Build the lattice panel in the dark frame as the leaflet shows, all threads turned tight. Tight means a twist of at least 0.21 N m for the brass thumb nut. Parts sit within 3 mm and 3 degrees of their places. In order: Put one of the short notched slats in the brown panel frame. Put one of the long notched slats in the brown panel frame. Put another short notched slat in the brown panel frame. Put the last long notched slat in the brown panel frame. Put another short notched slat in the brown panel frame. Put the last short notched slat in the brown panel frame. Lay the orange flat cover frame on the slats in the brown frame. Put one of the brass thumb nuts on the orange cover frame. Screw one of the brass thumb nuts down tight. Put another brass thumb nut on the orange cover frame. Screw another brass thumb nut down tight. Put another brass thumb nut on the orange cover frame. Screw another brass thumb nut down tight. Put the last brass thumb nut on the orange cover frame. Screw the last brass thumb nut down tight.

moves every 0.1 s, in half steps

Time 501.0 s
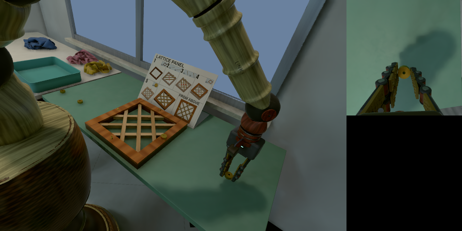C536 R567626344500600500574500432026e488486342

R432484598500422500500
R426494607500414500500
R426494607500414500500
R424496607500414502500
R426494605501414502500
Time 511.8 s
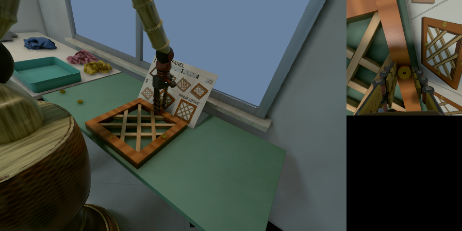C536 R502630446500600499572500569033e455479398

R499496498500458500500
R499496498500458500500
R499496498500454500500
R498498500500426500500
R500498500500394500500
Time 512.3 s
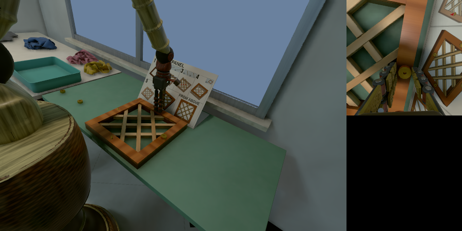C536 R502630445500600499534501594033e455479398

R500496500500376500500
R499496498500380500487
R499496498500416500500
R499498498500458500500
hold
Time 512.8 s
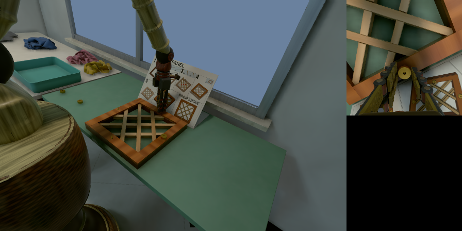C536 R502630446500600500455500589028e455479398

R499496498500506500500
R499496496500550500500
R499496496500596500500
R499496498500624500500
R499496498500630500490
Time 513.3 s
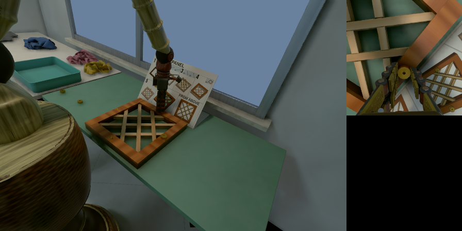C536 R502630446500600500506500600027e455479398

R499496498500630498500
R499496498500628498500
R499496498502628500500
R499496498502628500500
R499496498502628500500
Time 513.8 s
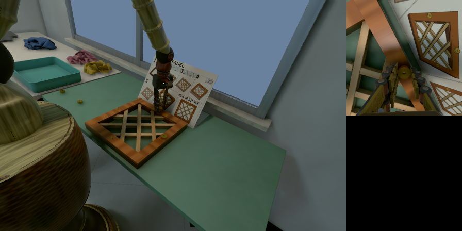C536 R502630446500600500593500537026e455479398

R499496498500628500500
R499496498500628500500
R499496498500626500500
R499496498502628499500
R499496498502628499500
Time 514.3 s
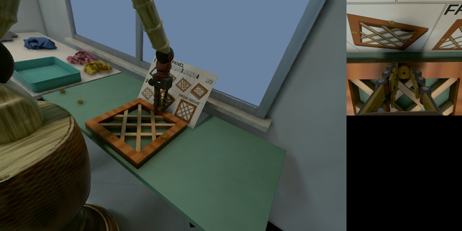C536 R502630446500600500574500432026e455479398

R499496498500628500500
R499496498500628500500
R499496498502628500500
R499496498502628500500
R500496498502628500500
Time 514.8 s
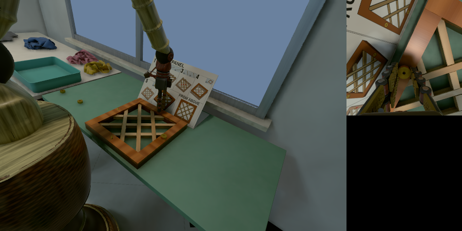C536 R502630446500600500471500404026e455479398

R500496498500628500500
R500496498500628498500
R500496498500628498500
R500496498500628498500
R500496498502620499510
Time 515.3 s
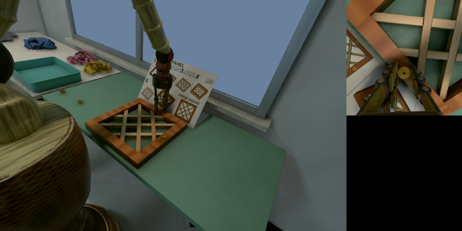C536 R502630446500600499401500485026e455480398

R500496498502582499507
R499496498500542500500
hold
hold
R500496498500500498500
